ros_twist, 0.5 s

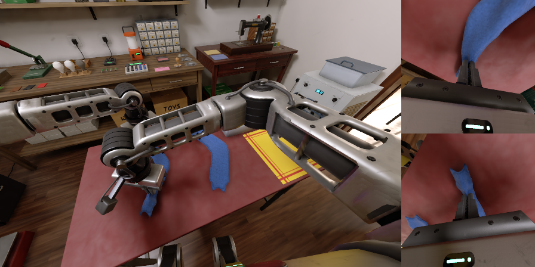R 291 118 46, 0 1 -100, 27 96 1, 3. L 476 147 46, 0 0 -100, -61 79 0, 4. Base. Camera 119 -10 456, 68 -9 -73, -13 -99 0

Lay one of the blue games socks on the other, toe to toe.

right_twist: {linear: {x: 0.000, y: 0.000, z: 0.026}, angular: {x: 0.00, y: 0.00, z: 0.00}}
right_gripper: {position: 0.000}
left_twist: {linear: {x: 0.000, y: 0.000, z: 0.026}, angular: {x: 0.00, y: 0.00, z: 0.00}}
left_gripper: {position: 0.005}
cmd_vel: {linear: {x: 0.000, y: 0.000}, angular: {z: 0.000}}
